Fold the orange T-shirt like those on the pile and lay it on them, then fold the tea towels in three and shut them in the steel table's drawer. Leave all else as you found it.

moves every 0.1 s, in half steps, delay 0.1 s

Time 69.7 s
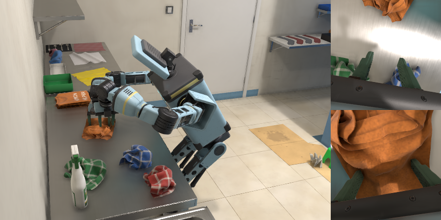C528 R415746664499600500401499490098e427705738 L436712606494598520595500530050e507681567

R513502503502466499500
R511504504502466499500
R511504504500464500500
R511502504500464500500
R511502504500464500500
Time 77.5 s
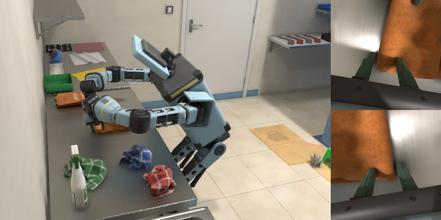C528 R408747677518597487406514470044e424702755 L417747648505595529594486530044e478695590

R500506500 L500506500
R500508500 L500506500
R500508500
R500506500 L499504498
R500506500 L499504498
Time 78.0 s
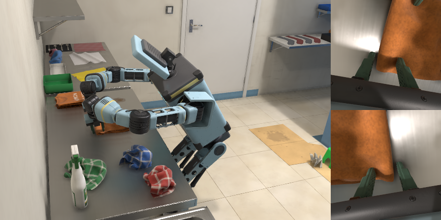C528 R408747677518597487406514470044e424703755 L417748648505595529594486530044e478696589

hold
L500504500
R500506500500500500493 L500506500500500500493
hold
hold
R499508498 L497504500498500501497
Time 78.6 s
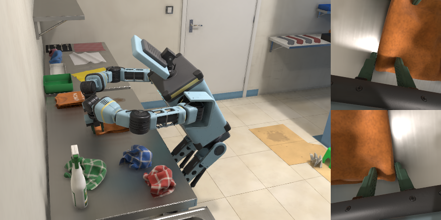C528 R408747677518597487406514470037e424703755 L417748648505595530594485530037e478696589

L497506500
hold
R500508500500500500490 L499506498500500500493
R500506500500500500490
R497508500
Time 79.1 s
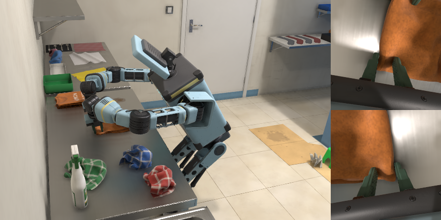C528 R409747677519597487406514470028e424703755 L417748648505595529594486530028e478696589

hold
R497508500501500502492 L499508498498500501490
L497508500498500501490
hold
hold
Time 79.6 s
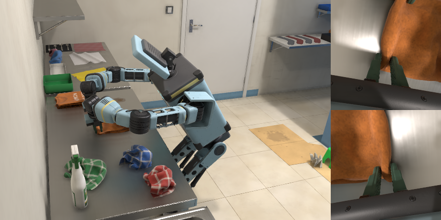C528 R408747677518598488406514470021e424703755 L417748648505596529594486530020e478696590

R500506500500500500491 L499506498500500500493
hold
R497510500
R497508500
R497508500500500500494 L499508498500500500493
L497508497499500498493
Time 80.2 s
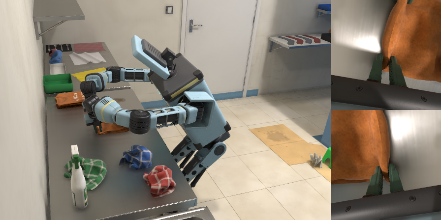C528 R408747677518597487406514470009e424703755 L417748648505595529594486530009e478696589

hold
R500508500 L499508498
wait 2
L499506498
R497506500
hold
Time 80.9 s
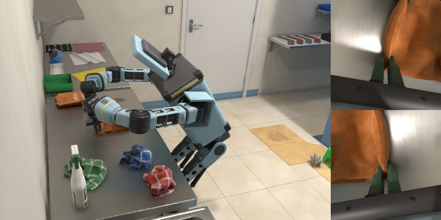C528 R408747677518597487406514470008e424703755 L417748648506595529594485530009e478696590

R500508500 L499508498
R500508500
hold
hold
hold
hold
hold
hold
L499506498
hold
hold
L499508498
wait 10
L499506498
hold
hold
L499508498
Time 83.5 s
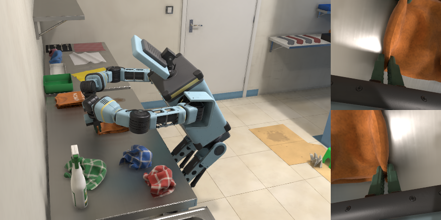C528 R408747677518597487406514470008e424703755 L417748648506595529594485530009e478696590

hold
hold
hold
hold
hold
hold
hold
hold
hold
hold
L499506498
hold
hold
L499508498
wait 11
R501492502500500503500 L502488499500500503500
R504474502 L506470501498500504500
R507460502498500504500 L508460501497500505500
R507456502499500506500 L508456501497500505500
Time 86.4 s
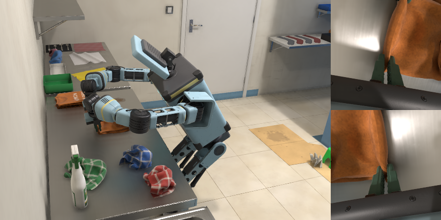C528 R409743678517598487405513470008e424700756 L417744648504596529595487530008e479693589

R507456502499500506500 L507456502498500504500
R506456501498498504500 L507458502498500504500
R505458503500498503500 L507458502499502506500
R507456502498500504500 L508456504499502506500
R511454504498500507500e503468510 L513454503498500507500
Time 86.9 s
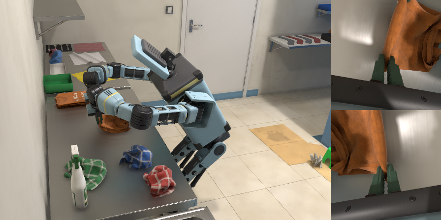C528 R411730678512598485405507470008e425695757 L419731649499596527595493529008e481687588

R515452506499500508500 L517452504496498508500
R518450506498500510500 L519450505496500508500
R518448506498500510500 L521450506498500510500
R516448507498500510500 L519450505496500511500e517462496
R516448507496500508500 L519448505496500511500
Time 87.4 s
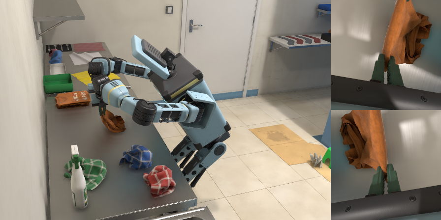C528 R415718680504599484405499470008e426686760 L424719650491597524595502530008e485679586

R516450507496500508500 L521448506496500508500
R515450506496500511500 L519450505496500508500
R514448504496500511500 L514450504498500510500
R511448504498500510500e511464504 L511448504496500511500
R508448504498500510500 L510448502496500511500
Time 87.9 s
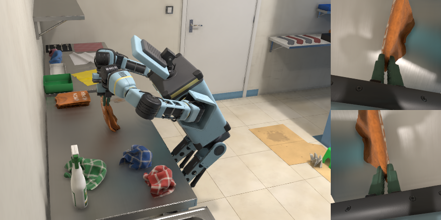C528 R419702681494598480405488470008e429678762 L429703651481596521595513530008e489671586

R507450502496500511500 L510450502496500511500
R507448502496500511500 L508450501496500511500
R507450502496500511500 L507448502496500511500
R508448501496500511500 L507448502496500511500
R508452504498500510500 L508454504498500510500
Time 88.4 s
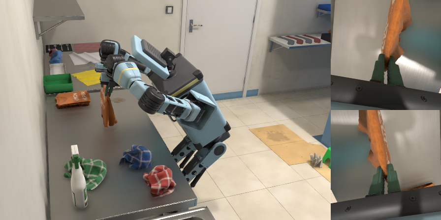C528 R421690682485596477407478470008e431671762 L431690652472594518593523529008e493664587

R505470503498500507500 L507470502
R501490502500500503500
R497500500 L497500500498500501500
hold
hold
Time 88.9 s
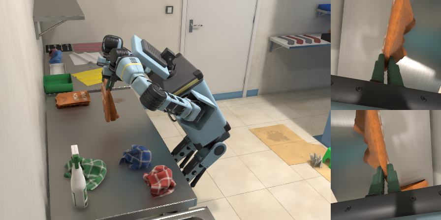C528 R422684682481595476408474471008e432669762 L431685652468593517592526529008e493662587

hold
hold
hold
hold
hold
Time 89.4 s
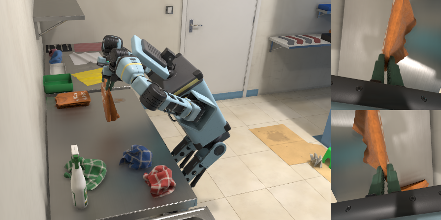C528 R422684682481595476408474471008e432669762 L431685652468593517592527529008e493662587

hold
hold
hold
hold
hold
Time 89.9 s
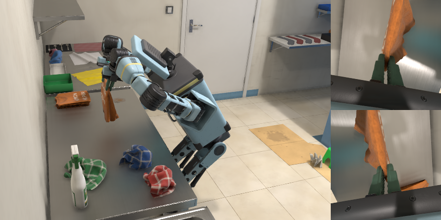C528 R422684682481595476408474471008e432669762 L431685652468593517592526529008e493662587

hold
hold
hold
hold
hold
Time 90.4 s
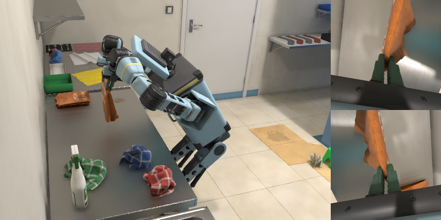C528 R422684682481595476408474471008e432669762 L431685652468593517592526529008e493662587

hold
hold
B500498500
B500494500
B500489500
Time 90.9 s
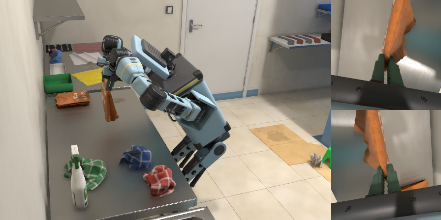C528 R422684682481595476408474471008e432669763 L431685653468593517592526529008e493662588

L500500503 B501485500
R500500503 B501481500
B501477500
B502474500
B502471500
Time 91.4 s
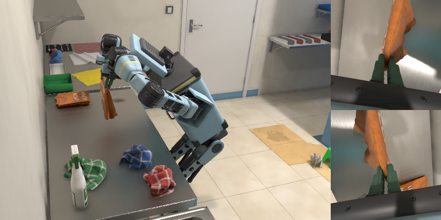C528 R418684693481595476408474471008e428669773 L428685663468593517592527529008e489662598

B502468500
B502466500
B502465500
B501464500
B502463500
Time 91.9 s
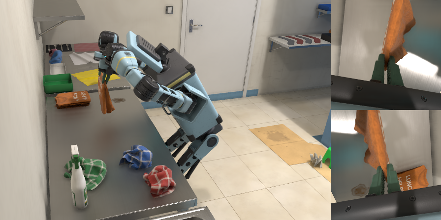C528 R412684709481595476408474471008e422669791 L421685679468593517592526529008e483662616

B502462500
B502463500
B502463500
B502465500
B502467500
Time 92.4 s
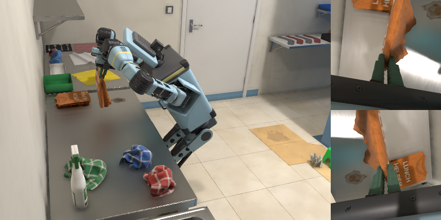C528 R404684730481595476408474471008e414669810 L414685700468593517592526529008e476662635

B502470500
B501472500
B501475500
B501478500
B501482500
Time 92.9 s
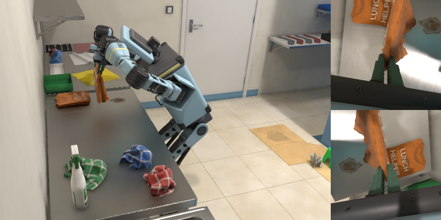C528 R399684744481595476408474471008e409669823 L408685714468593517592527529008e470662649

B501487500
B501491500
B500495500
hold
hold
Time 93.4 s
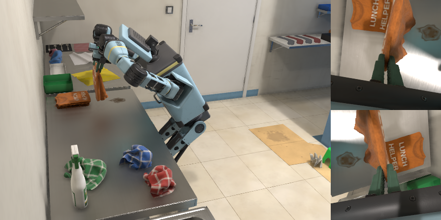C528 R397684748481595476408474471008e408669827 L407685718468593517592526529008e469662653

hold
hold
hold
hold
hold
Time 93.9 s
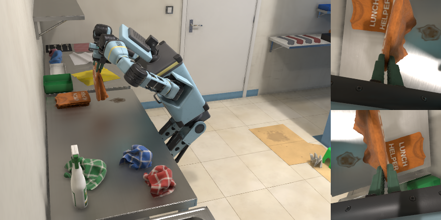C528 R397684748481595476408474471008e408669827 L407685718468593517592526529008e469662653

hold
hold
R477500506498498504500 L477500506498498504500
R452502511496498508500 L456502513496498508500
R442502514496498508500 L446504516496498508500
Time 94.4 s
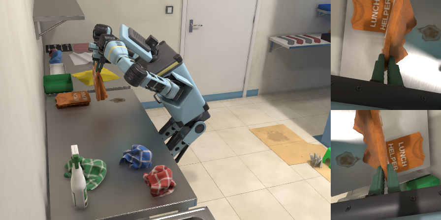C528 R394684748479595475409472470008e407670829 L404685719466593516591529529008e467662655

R443502513498498510500 L445502514498498510500
R445500512498498510500 L448500512498498510500
R445500512496498511500 L449500513498496510500
R445500514496498511500 L447502515498496510500
R445502514496498508500 L447502515496498511500
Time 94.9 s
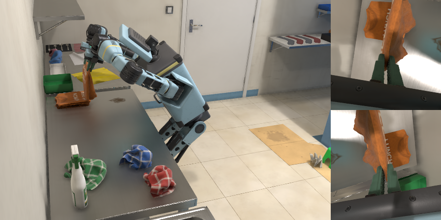C528 R379685752471592472412463469008e406673832 L389686722458590512588537531008e460662664

R445502512496496508500e499506511 L449500513496498511500
R445502512496496511500e500504513 L449500513498496510500
R446500513496498511500 L449502513498496510500
R445500514496498511500 L447502515496498511500
R443500513496498511500 L447500515496498511500
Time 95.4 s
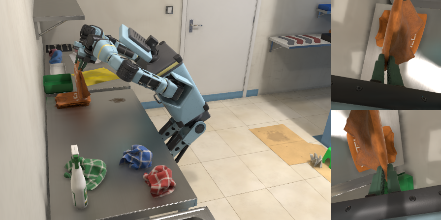C528 R364685755465588468417455468008e406676835 L375686726450586508584545532008e455663673

R446500510496498508500 L448500512498498510500
R448502499496498508500 L448502499498498510500
R452504485495500509500 L450504487498498510500
R452504480496500511500 L452504480496500511500
R451502478498500510500 L452502480495500509500
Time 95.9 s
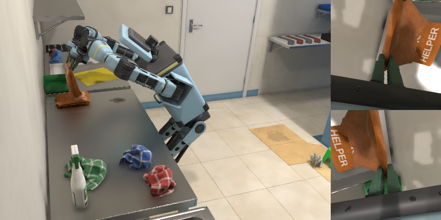C528 R349686755458584464421447469008e404678832 L361687726443582505579553531007e451666680

R452504480496500508500 L451502481496500508500
R454504481496500508500e498500476 L451504481498500510500
R451504481496500511500e498498476 L451504481496500511500
R451502478496500511500 L451502481496500511500
R451506481496500508500 L452504482496500508500
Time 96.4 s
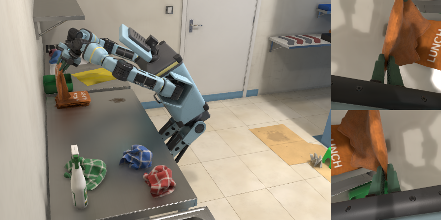C528 R336687750451579462426440470008e404679824 L347688721436577502574560529007e447670687

R452504482496500508500 L451502481496500508500
R454504481496500511500 L449502482498500510500
R456502481496502511500 L455504483498500510500
R473502489 L473502489
R491500495
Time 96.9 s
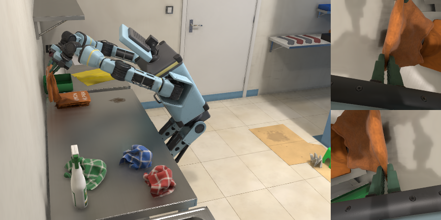C528 R323688745445574460430434473008e404680814 L334689716431572501570566527007e444674698

hold
hold
hold
hold
hold
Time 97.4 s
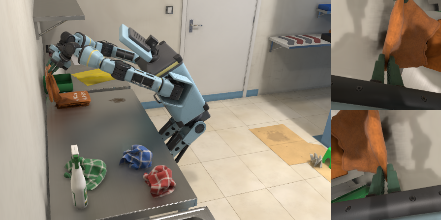C528 R323688745445573460431433473008e404680814 L334689716431572501569567527007e444674698

hold
hold
hold
hold
hold
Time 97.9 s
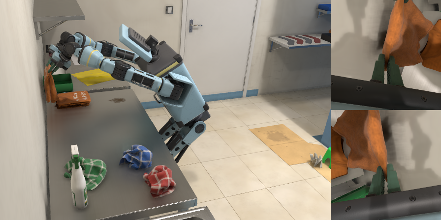C528 R323688745445573460431433473008e404680814 L334689716431572501569567527007e444674698

hold
hold
hold
hold
hold
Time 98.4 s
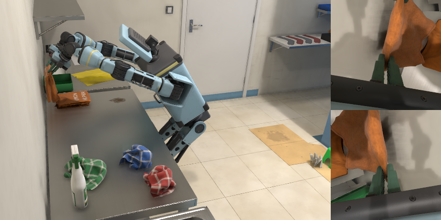C528 R323688745445573460431433473008e404680814 L334689716431572501569567527007e444674698

hold
hold
hold
hold
hold
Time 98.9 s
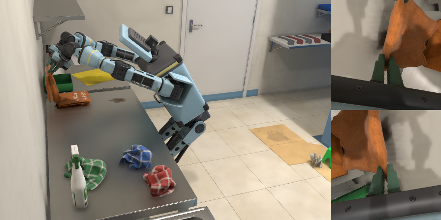C528 R323688745445573460431433473008e404680814 L334689716431572501569567527007e444674698

hold
hold
hold
hold
hold
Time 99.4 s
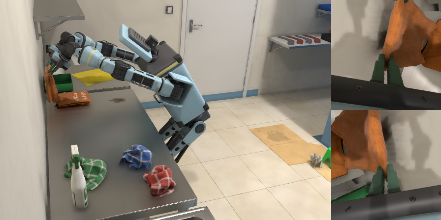C528 R323688745445573460431433473008e404680814 L334689716431572501569567527007e444674698

hold
R500514500 L500514500
R500530500498498501500 L500530500498500501500
R498538501 L499538498
R501534502 L501534502
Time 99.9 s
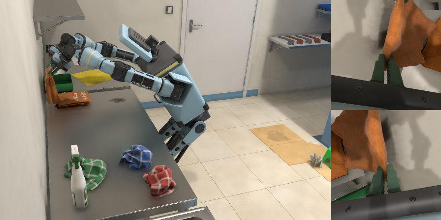C528 R323692745445573459431433473008e403683817 L335693716430572500569567527007e443676693

R511524504 L512524505
R520514509500500497500 L522514508502498499500
R527508511502500496500 L527508511
R529508513502500496500e500496528 L527510511502500496500
R527510511 L526510510
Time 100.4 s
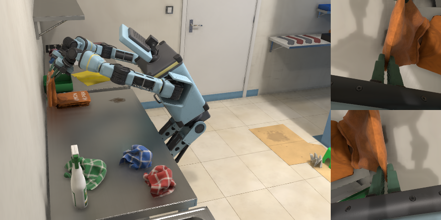C528 R328697747446574460430434472008e402685824 L339699718431572500569566528007e445676685

R527510511500500497500 L526510510500500497500
R526512510 L527510511500500497500
R526512510500500497500 L527512511e509490480
R526514513502500496500 L526514510500500497500e510490481
R527514511 L526514510
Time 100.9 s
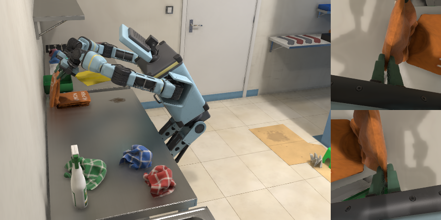C528 R335700749448576460428436472008e402687832 L346702721433574501571564528007e447674679

R524514511 L526514510503500497500
R526514510502500499500 L527514511
R526514510 L526514510500500497500
R527516511500500497500 L526516510
R526518513502500496500 L526518510500500497500
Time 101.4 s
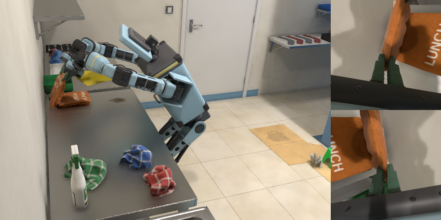C528 R343705753449577461427437472008e403689838 L354706724434575501572563529007e449673674

R524520511 L527520511502500496500
R526522510500500497500 L526522510
R527522511 L526524510500500497500
R526522513500500497500 L526524510
R527524511 L527524511500500497500
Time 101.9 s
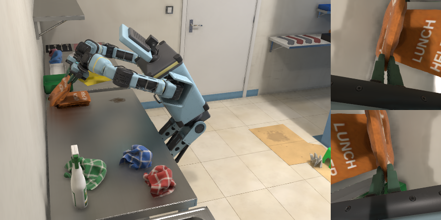C528 R349710755451578462426439471008e403692844 L361711726436577502574561529007e450674671

R526522510500498497500 L526522510
R523520509 L523520509502500499500
R515512506502500499500 L515514506502500499500
R505506503e501494504
R500500500
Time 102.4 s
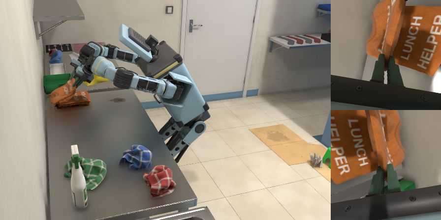C528 R355715758452579462425441470008e404694847 L366716728437578503575559530007e451675669

hold
hold
hold
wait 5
R511512504 L511510504
R520522509 L520522509
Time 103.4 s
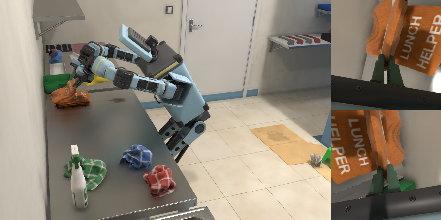C528 R355715758452579462425441470008e404694848 L367716729437578503575559530007e451675668

R524526511 L523528509
R523526509 L523526509
R523528509502500499500 L525526508
R523526509 L525526508e503498495
R523526509 L523526509500502497500
